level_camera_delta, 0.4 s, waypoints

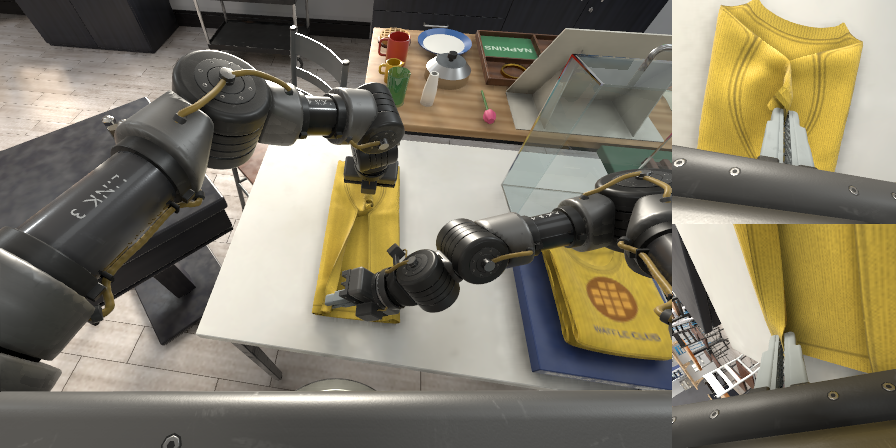R -5 588 214, -70 71 10, 70 70 -10, 4. L 80 577 499, 6 93 36, 99 -1 -15, 4. Base. Head 0 56. Camera 617, 0 83 56, 100 0 0

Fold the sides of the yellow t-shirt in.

R490491501500500500540 L491500501499500501545 B500500501 E499500
